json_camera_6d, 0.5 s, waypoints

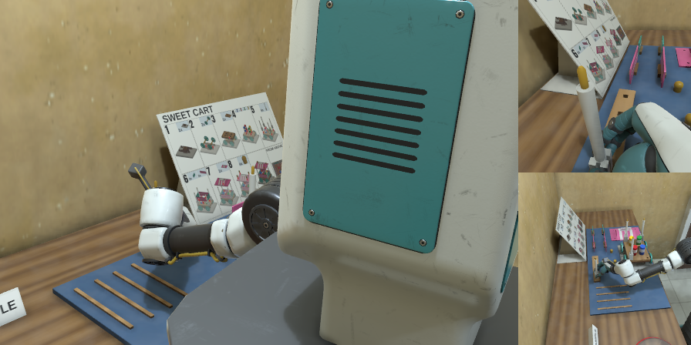R -216 139 1215, -52 56 65, 65 -23 72, 17, tips 15 29 124, 24 61 126, 6 62 125, -10 41 57, -22 41 52. Base. Camera 617, 3 -94 -34
{"arm": {"position": [-0.216, 0.139, 1.215], "rotation": [-0.554, -0.796, 0.243, 0.653, -0.235, 0.720], "gripper": 0.017, "thumb": [0.015, 0.029, 0.124], "index": [0.024, 0.061, 0.126], "middle": [0.006, 0.062, 0.125], "ring": [-0.010, 0.041, 0.057], "little": [-0.022, 0.041, 0.052]}, "base": [0.000, 0.000, 0.000]}

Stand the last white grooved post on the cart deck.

{"arm": {"position": [-0.208, 0.104, 1.192], "rotation": [-0.555, -0.796, 0.244, 0.653, -0.234, 0.720], "gripper": 0.003, "thumb": [0.017, 0.046, 0.120], "index": [0.022, 0.050, 0.123], "middle": [0.005, 0.055, 0.122], "ring": [-0.011, 0.042, 0.056], "little": [-0.022, 0.041, 0.051]}, "base": [0.000, -0.001, 0.000]}
